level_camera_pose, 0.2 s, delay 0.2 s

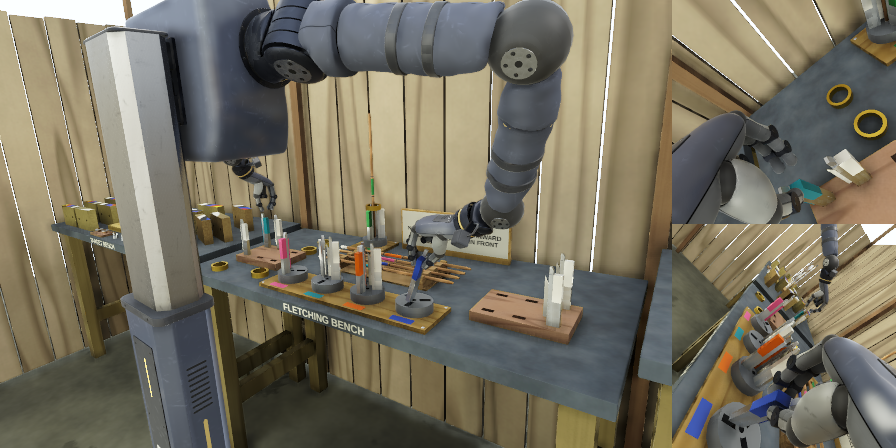R 163 305 859, -17 89 42, -72 -41 57, 6, tips 15 35 124, 25 56 125, 7 56 125, -10 43 56, -22 41 51. L -267 286 1467, 1 100 0, -65 0 -76, 22, tips 15 -28 124, 24 -65 125, 7 -65 125, -10 -40 66, -21 -39 59. Base. Camera 1221, -2 24 97, 100 6 0
R541576465483589542428459557006t500500500i500500500m500500500r500500500l500500500 L433572617501600500435500424022t500500500i500500500m500500500r500500500l500500500 B500500500

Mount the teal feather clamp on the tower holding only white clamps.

R541576465483589542428459556000t504524490i496487494m499489494r500499500 L431572620500600501437501422022m501500500
